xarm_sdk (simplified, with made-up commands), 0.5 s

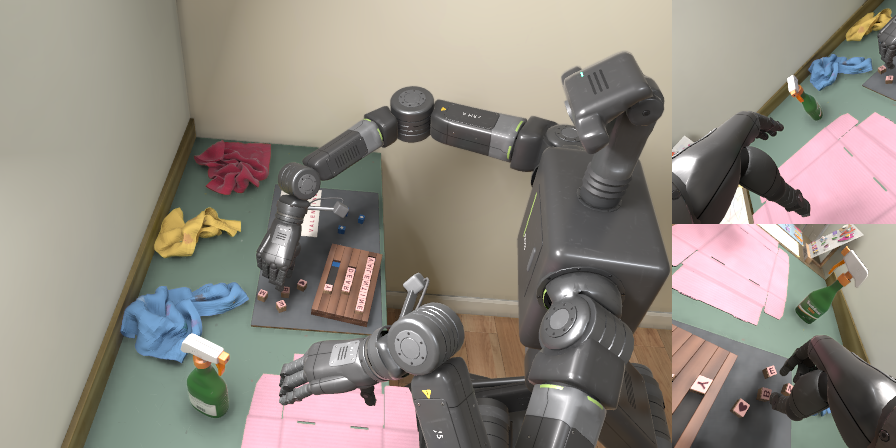R 544 9 70, -1 1 -100, 12 99 0, 15, tips 15 26 125, 15 68 126, 6 43 74, -10 41 66, -21 39 60. L 378 350 275, 0 0 -100, -100 0 0, 96, tips 15 12 123, 21 -106 124, 4 -106 125, -13 -107 122, -28 -104 102. Base. Camera 337 762 1014, 10 -71 -70, -97 -22 8
right.set_servo_cartesian([543.6, 8.7, 70.1, 179.7, -0.4, 172.9])
right.set_gripper_position(132)
right.move_thumb(14.8, 25.6, 124.5)
right.move_index(14.9, 68.1, 125.8)
right.move_middle(6.2, 42.9, 73.7)
right.move_ring(-10.0, 40.6, 65.7)
right.move_little(-21.0, 39.2, 59.7)
left.set_servo_cartesian([377.5, 349.9, 275.3, 179.9, -0.1, -90.0])
left.set_gripper_position(850)
left.move_thumb(15.0, 12.0, 123.1)
left.move_index(21.1, -105.7, 124.2)
left.move_middle(4.0, -106.2, 125.3)
left.move_ring(-12.6, -106.9, 121.5)
left.move_little(-28.2, -104.4, 102.2)
base.move(0.0, 0.0, 0.0)

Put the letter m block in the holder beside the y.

right.set_servo_cartesian([588.1, 22.6, 55.2, 180.0, -0.1, 170.3])
right.set_gripper_position(133)
right.move_thumb(14.7, 25.0, 124.5)
right.move_index(14.8, 67.6, 125.7)
right.move_middle(6.2, 43.1, 73.6)
right.move_little(-21.6, 39.3, 59.3)
left.set_servo_cartesian([377.1, 349.7, 275.5, 179.9, -0.1, -90.0])
base.move(-0.1, -0.3, 0.0)
